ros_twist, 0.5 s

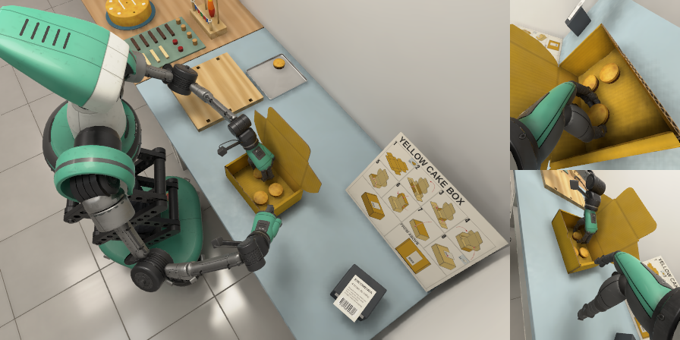R 491 -340 910, 18 8 -98, 34 93 14, 96, tips 15 -12 123, 23 104 125, 6 106 125, -10 40 66, -21 39 60. L 519 -73 780, 5 4 -100, -58 81 1, 42, tips 15 -14 124, 24 -70 125, 6 -71 125, -10 -42 57, -22 -41 52. Base. Camera 412 -706 1965, 7 48 -88, 99 -15 -1

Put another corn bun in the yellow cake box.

right_twist: {linear: {x: 0.000, y: 0.000, z: 0.000}, angular: {x: 0.00, y: 0.00, z: 0.00}}
right_gripper: {position: 0.096}
right_thumb: {thumb_x: 0.000, thumb_y: 0.000, thumb_z: 0.000}
right_index: {index_x: 0.000, index_y: 0.000, index_z: 0.000}
right_middle: {middle_x: 0.000, middle_y: 0.000, middle_z: 0.000}
right_ring: {ring_x: 0.000, ring_y: 0.000, ring_z: 0.000}
right_little: {little_x: 0.000, little_y: 0.000, little_z: 0.000}
left_twist: {linear: {x: 0.000, y: 0.002, z: -0.001}, angular: {x: 0.00, y: 0.00, z: 0.00}}
left_gripper: {position: 0.027}
left_thumb: {thumb_x: 0.000, thumb_y: 0.000, thumb_z: 0.000}
left_index: {index_x: 0.000, index_y: 0.000, index_z: 0.000}
left_middle: {middle_x: 0.000, middle_y: 0.000, middle_z: 0.000}
left_ring: {ring_x: 0.000, ring_y: 0.000, ring_z: 0.000}
left_little: {little_x: 0.000, little_y: 0.000, little_z: 0.000}
cmd_vel: {linear: {x: 0.000, y: 0.000}, angular: {z: 0.000}}
